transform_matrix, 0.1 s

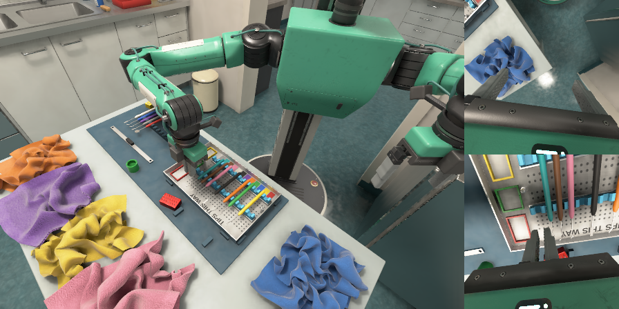R 486 -357 64, 1 0 -100, 51 86 0, 9. L 540 128 251, 0 0 -100, -25 97 1, 110. Base. Camera 883 -165 598, -67 -12 -73, -22 97 5
right matrix: -0.863 0.505 0.012 0.486 0.505 0.863 -0.004 -0.357 -0.012 0.002 -1.000 0.064; gripper: 0.009
left matrix: -0.968 -0.249 -0.005 0.540 -0.250 0.968 0.004 0.128 0.003 0.005 -1.000 0.251; gripper: 0.110
base: 0.000 0.000 0.000

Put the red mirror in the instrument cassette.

right matrix: -0.863 0.505 0.002 0.456 0.505 0.863 -0.004 -0.400 -0.004 -0.002 -1.000 0.063; gripper: 0.010
left matrix: -0.968 -0.250 -0.005 0.540 -0.250 0.968 0.005 0.127 0.003 0.006 -1.000 0.251
